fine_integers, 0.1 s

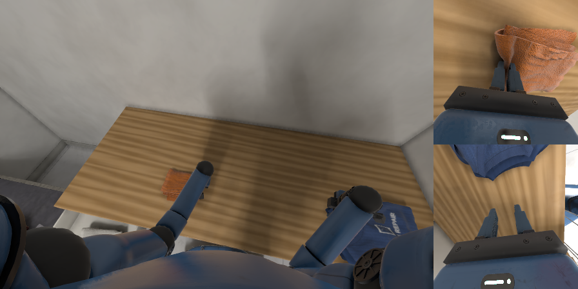R 319 -446 994, 13 -15 -98, -94 28 -17, 38. L 455 127 822, 2 25 -97, 9 96 25, 11. Base. Head 3 54. Camera 102 3 1712, 58 3 -81, 5 -100 0
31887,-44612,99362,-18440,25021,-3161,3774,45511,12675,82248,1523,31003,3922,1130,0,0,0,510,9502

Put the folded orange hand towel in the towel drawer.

31948,-44570,99364,-18447,25028,-3160,3774,45393,13097,81916,1529,30977,4195,540,-5,13,3,495,9500
